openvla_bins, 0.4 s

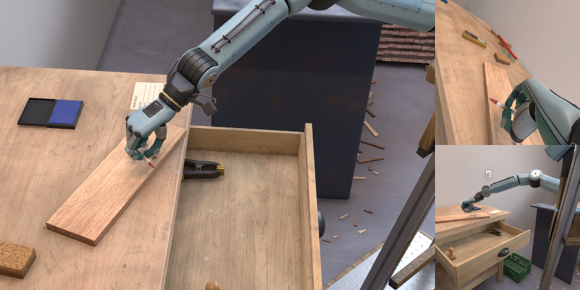R -171 31 1593, -23 84 49, -79 14 -60, 0, tips 18 36 106, 19 54 108, 7 45 65, -10 42 57, -21 41 52. Camera 1249, 3 -78 -63

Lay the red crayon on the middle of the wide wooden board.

106 146 144 126 131 132 0 128 128 128 128 128 128 128 128 128 128 128 128 128 128 128
